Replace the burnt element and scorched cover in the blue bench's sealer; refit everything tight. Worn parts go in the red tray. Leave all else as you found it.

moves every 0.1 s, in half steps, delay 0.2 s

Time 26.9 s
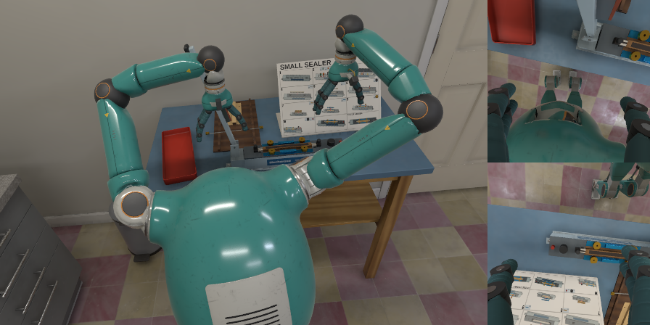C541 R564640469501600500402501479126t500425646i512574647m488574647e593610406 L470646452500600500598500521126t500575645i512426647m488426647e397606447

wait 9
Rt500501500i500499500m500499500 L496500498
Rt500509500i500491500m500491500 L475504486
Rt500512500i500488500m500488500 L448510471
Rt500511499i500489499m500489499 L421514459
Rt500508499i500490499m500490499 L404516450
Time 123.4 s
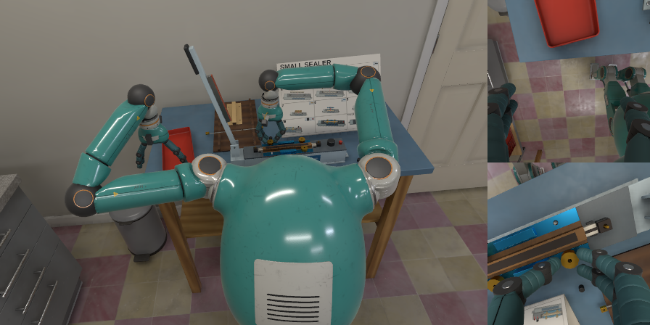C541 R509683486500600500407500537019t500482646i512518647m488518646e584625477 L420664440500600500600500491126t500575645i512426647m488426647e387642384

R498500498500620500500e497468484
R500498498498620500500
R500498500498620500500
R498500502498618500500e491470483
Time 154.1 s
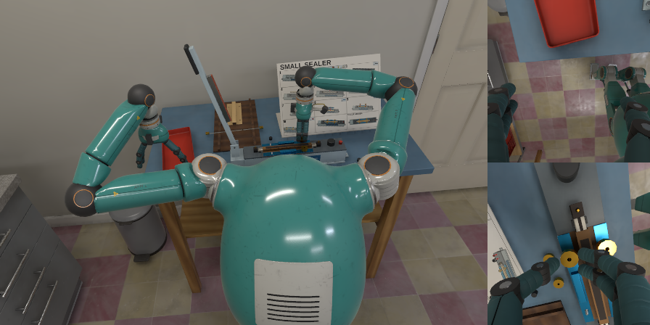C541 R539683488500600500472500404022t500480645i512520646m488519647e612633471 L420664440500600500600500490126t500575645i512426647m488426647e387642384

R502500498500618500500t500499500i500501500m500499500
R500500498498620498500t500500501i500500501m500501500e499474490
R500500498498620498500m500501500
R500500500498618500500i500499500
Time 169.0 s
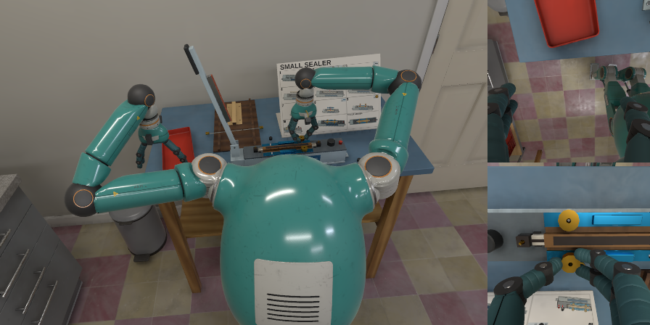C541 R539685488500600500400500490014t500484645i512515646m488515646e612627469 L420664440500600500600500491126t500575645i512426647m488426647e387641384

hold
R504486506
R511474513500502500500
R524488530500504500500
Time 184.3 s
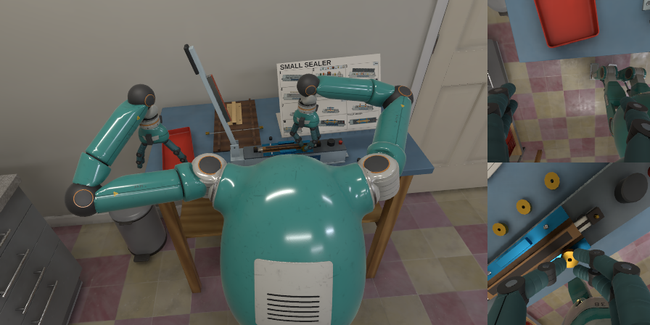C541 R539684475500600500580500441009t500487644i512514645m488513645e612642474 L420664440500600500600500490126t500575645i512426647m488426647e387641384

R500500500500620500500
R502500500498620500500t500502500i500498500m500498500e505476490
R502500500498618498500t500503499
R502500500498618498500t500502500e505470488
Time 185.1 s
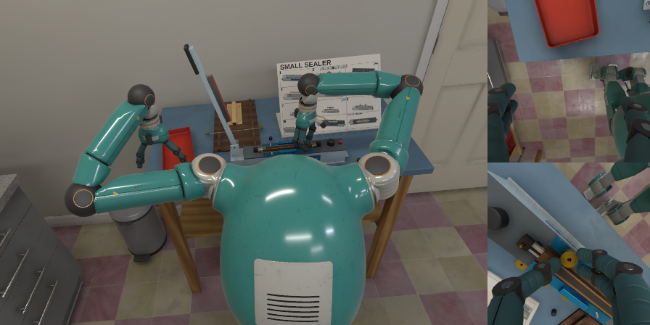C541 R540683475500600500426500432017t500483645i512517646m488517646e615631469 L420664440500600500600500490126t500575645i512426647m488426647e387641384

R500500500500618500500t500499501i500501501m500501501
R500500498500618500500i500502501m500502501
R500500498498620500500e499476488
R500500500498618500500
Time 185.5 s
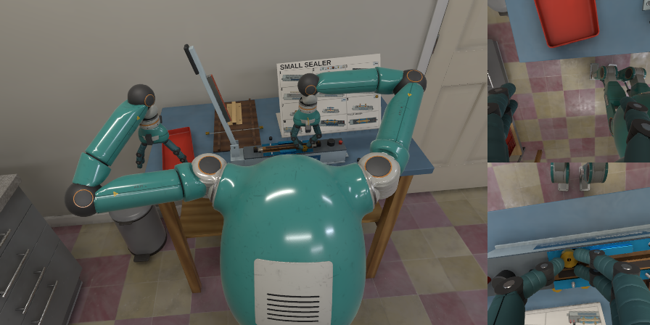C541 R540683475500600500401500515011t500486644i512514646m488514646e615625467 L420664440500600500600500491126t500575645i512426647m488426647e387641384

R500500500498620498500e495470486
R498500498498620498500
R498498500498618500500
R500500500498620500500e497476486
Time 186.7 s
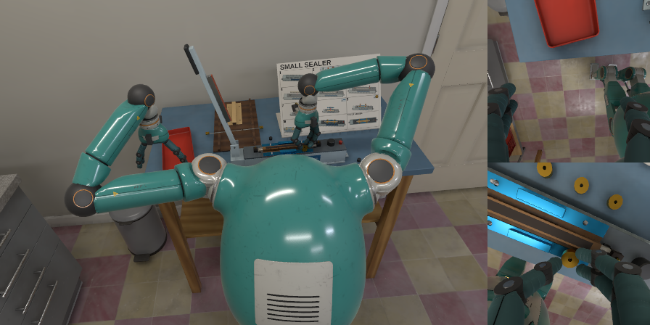C541 R540684475500600500589500546015t500484645i512516646m488516646e612610459 L420664440500600500600500490126t500575645i512426647m488426647e387641384

hold
R500502500500490500500i500496499m500496499
R500502500500450500500t500503499
R500502500500406500500t500504499i500496499e505520512
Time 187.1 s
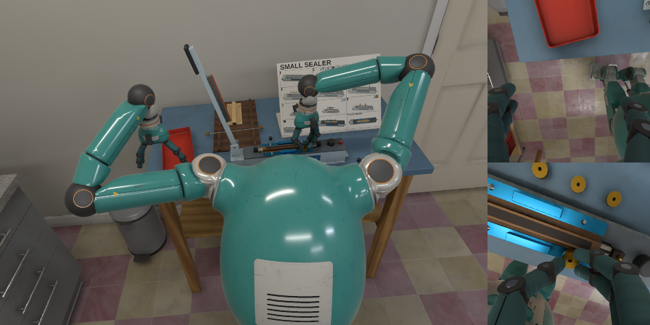C541 R540684475500600500590500544009t500488644i512514646m488514646e612610459 L420664440500600500600500490126t500575645i512426647m488426647e387641384

R500504500502384500500t500504499i500496499m500496499
R500504500502378500500i500495499e509524513
R500504500502378502500t500504498i500494498m500495498
R500504500500380502500t500505498
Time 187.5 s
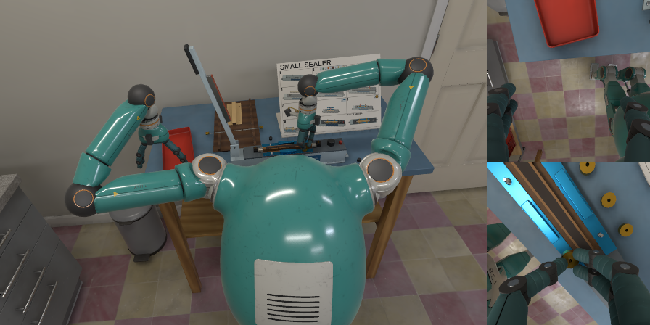C541 R540684475500600500542500591006t500490644i512513646m488513646e613613461 L420664440500600500600500491126t500575645i512426647m488426647e387642384

R500504500500378500500i500493498m500494498e507526514
R500504500502378500500
R500504500502378500500
R500506500500378502500e503530514
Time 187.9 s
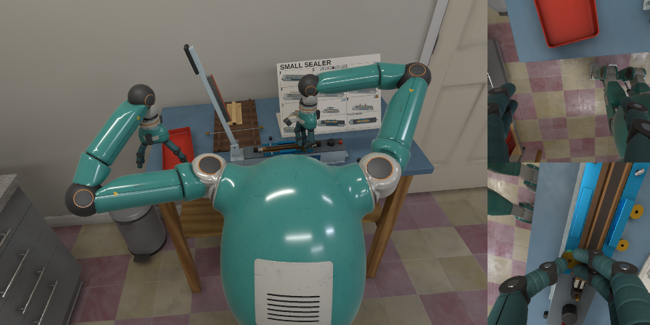C541 R540684475500600500456500590005t500490644i512513646m488512646e614619464 L420664440500600500600500490126t500575645i512426647m488426647e387641384

R500506500500378502500
R500506500502378500500e499524512
R498506500502378500500
R498506500500378500500
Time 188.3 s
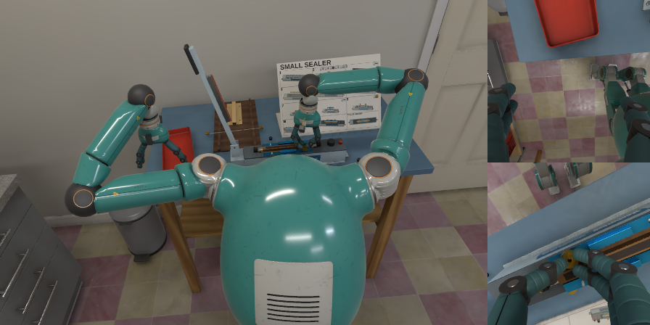C541 R540684475500600500403500523005t500490644i512513646m488512646e615625466 L420664440500600500600500490126t500575645i512426647m488426647e387641384

R498506502500378502500e499528512
R498506502500378502500
R498506500500378502500
R498506500500378500500e499524510
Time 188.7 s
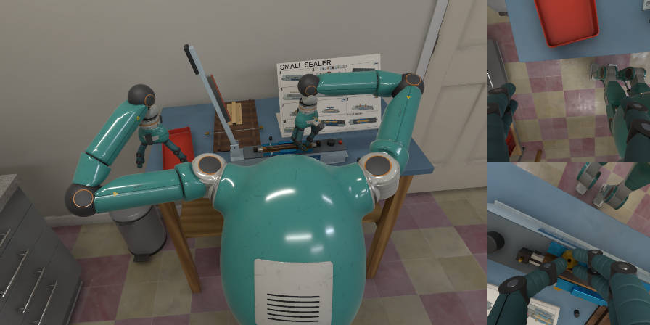C541 R540684475500600500421500439005t500489644i512512646m488512646e615630469 L420664440500600500600500490126t500575645i512426647m488426647e387641384

R498506500500378502500
R498506500500378502500
R498506500500378502500e497528510
R496506500500378502500
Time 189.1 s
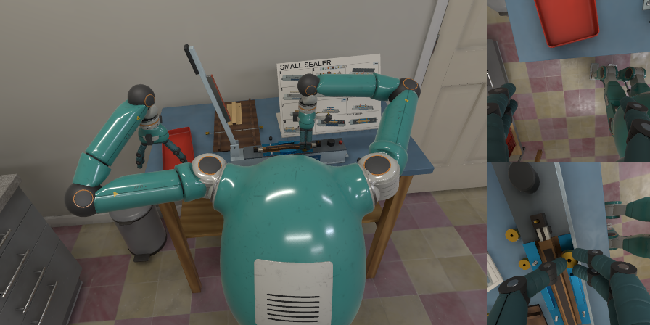C541 R540684475500600500498500400005t500489644i512512646m488512646e614635471 L420664440500600500600500491126t500575645i512426647m488426647e387642384

R496506500502378502500
R496508500502386502500e493528511
R498508500500428500500e496514504
R498508500498472500500
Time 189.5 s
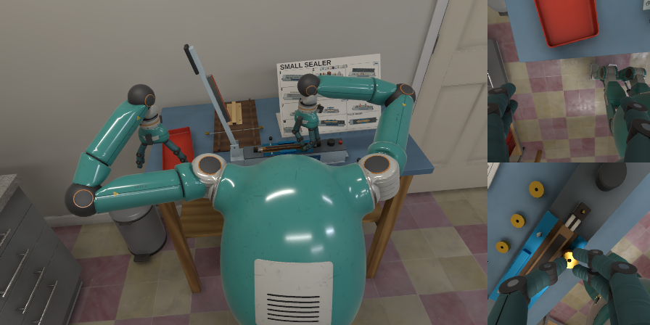C541 R539684475500600500569500428005t500490644i512513646m488512646e613641473 L420664440500600500600500490126t500575645i512426647m488426647e387641384

hold
hold
R498502500t500506497i500494497
R498498500500508500500t500502499i500497498m500498499
R498498500500548500500t500495501i500502500m500503500
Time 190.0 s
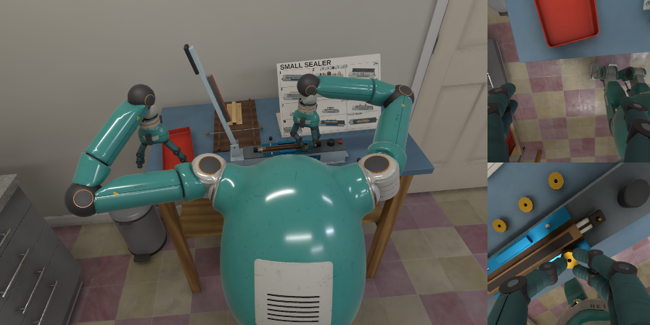C541 R539684475500600500588500453005t500490644i512513646m488512646e612642474 L420664440500600500600500490126t500575645i512426647m488426647e387641384

R498496500500592500500t500490502i500506501m500507501
R500498500500614500500t500490502i500507501m500507501e505472490
R502500500498620498500
R502500500498620500500
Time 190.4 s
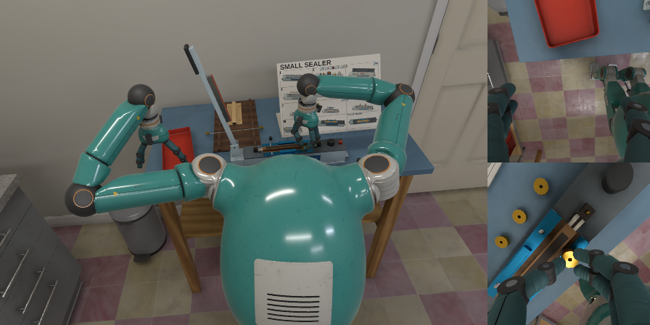C541 R539683475500600500567500425011t500486645i512515646m488515646e613640473 L420664440500600500600500491126t500575645i512426647m488426647e387641384

R502500502500620500500t500501500i500498500m500499500e505472488
R502500500500618498500t500505499i500495499m500496499
R502500498498618498500t500501500i500499500m500499500
R502500500498618500500t500501500i500499500m500499500e501474488
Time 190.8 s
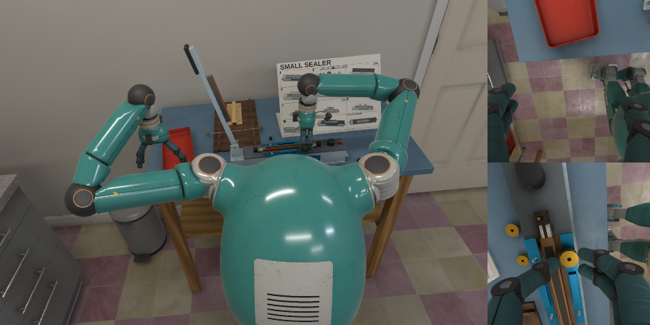C541 R539683475500600500484500401022t500480646i512519647m488519647e614634471 L420664440500600500600500490126t500575645i512426647m488426647e387641384

R500498500498620500500t500499500
R500498498498620500500
R500500498498618498500
R500500500500618498500e499472488
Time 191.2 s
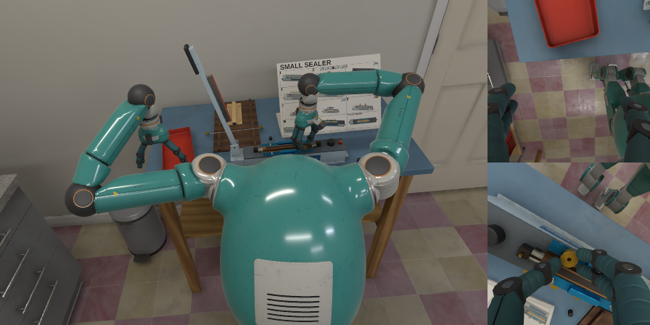C541 R540683475500600500413500451018t500482645i512517647m488517647e615629468 L420664440500600500600500491126t500575645i512426647m488426647e387641384

R500500500500620498500
R500500498498620500500e503474486
R500502498498620500500
R500500500498618500500e497474486
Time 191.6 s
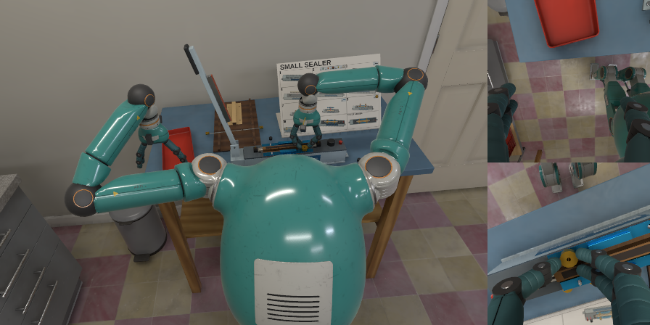C541 R540683475500600500407500536018t500482645i512517647m488517647e614623466 L420664440500600500600500490126t500575645i512426647m488426647e387641384

R500500500498620500500
R500498500498620498500
R500500500498618498500e495470484
R498500500500620500500
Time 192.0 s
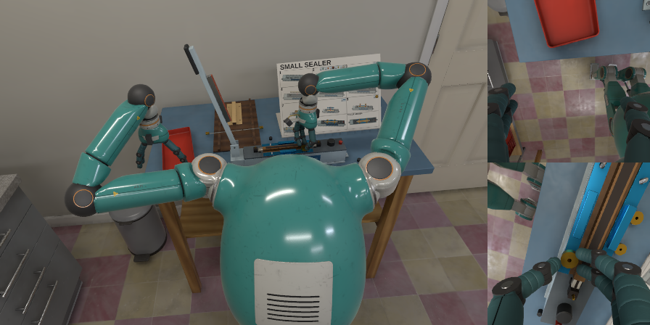C541 R540683475500600500470500595018t500482645i512517647m488517647e614618463 L420664440500600500600500490126t500575645i512426647m488426647e387641384

R498500500500620500500
R498500500498620500500e491472485
R498500500498612498500i500499500
R500502500498570498500t500503499i500497499m500497499
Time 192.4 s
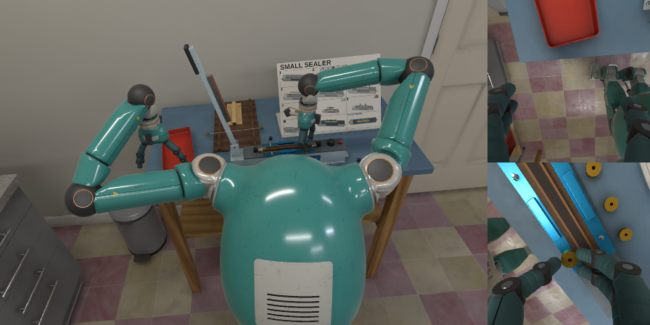C541 R540683475500600500555500584018t500482645i512517647m488517647e613612460 L420664440500600500600500490126t500575645i512426647m488426647e387641384

R500506500500526500500t500503500i500496500m500497500
R500506500t500504500m500496500
R500504500t500500501i500499500m500500501
Rt500504499i500496499m500497499
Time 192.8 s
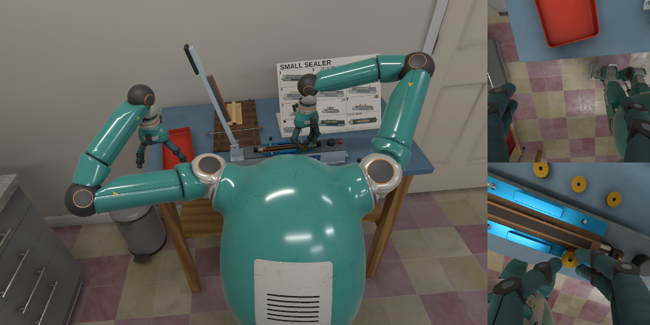C541 R540684475500600500590500544014t500484645i512515646m488515646e611609458 L420664440500600500600500490126t500575645i512426647m488426647e387641384

R500502500500490500500t500504498m500496498
R500502500500450500500t500505498i500495498
R500502500500406500500e507522514
R500502500502384502500t500503499m500496499
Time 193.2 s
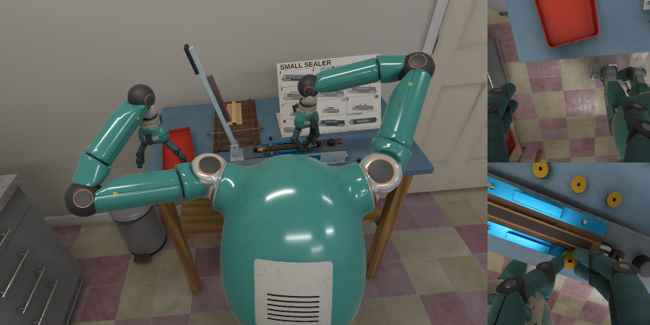C541 R540684475500600500589500546009t500486645i512513646m488513646e611609458 L420664440500600500600500490126t500575645i512426647m488426647e387641384

R500502500502380502500t500504499i500495498e509526513
R500502500502378500500t500504499i500494498m500495499
R500502500502378500500t500505498
R500504500500380500500i500493498m500494498e505526514
